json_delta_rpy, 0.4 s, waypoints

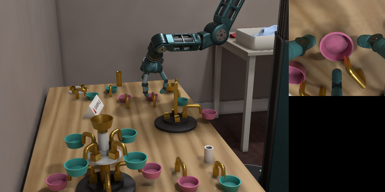R 490 143 43, 0 0 -100, -63 78 0, 72, tips 0 -45 152, 38 22 152, -38 22 152. Base. Camera 266 1739 598, 15 -93 -34, -99 -15 -2

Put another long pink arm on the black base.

{"arm": {"position": {"x": -0.2, "y": 0.0, "z": -23.4}, "rotation": {"roll": 0.1, "pitch": -0.1, "yaw": 0.0}, "thumb": {"thumb_x": 0.0, "thumb_y": -0.7, "thumb_z": 0.0}, "index": {"index_x": 0.0, "index_y": 0.4, "index_z": 0.0}, "middle": {"middle_x": -0.1, "middle_y": 0.4, "middle_z": 0.0}}}
